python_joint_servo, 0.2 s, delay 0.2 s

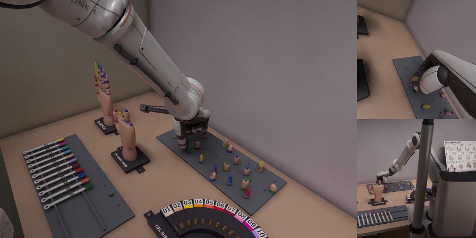R joints -25 46 92 68 23 -102, 660 376 34, 3 4 -100, 58 81 5, 1, tips 21 51 176, 22 84 177, 9 61 100, -14 57 89, -30 56 80. Torso joints 519. Base. Camera 372 -213 548, 34 77 -54, 92 -40 2
arm.servo_j([-0.429, 0.800, 1.610, 1.182, 0.396, -1.778])
arm.gripper.move(0.001)
arm.move_thumb(0.021, 0.051, 0.176)
arm.move_index(0.022, 0.084, 0.177)
arm.move_middle(0.009, 0.061, 0.100)
arm.move_ring(-0.014, 0.057, 0.089)
arm.move_little(-0.030, 0.056, 0.080)
torso.move(0.519)
base.move(0.000, 0.000, 0.000)

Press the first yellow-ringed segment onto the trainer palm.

arm.servo_j([-0.428, 0.771, 1.623, 1.154, 0.402, -1.751])
arm.gripper.move(0.000)
arm.move_thumb(0.022, 0.064, 0.172)
arm.move_index(0.024, 0.071, 0.173)
arm.move_middle(0.009, 0.062, 0.094)
arm.move_ring(-0.014, 0.058, 0.083)
arm.move_little(-0.030, 0.057, 0.076)
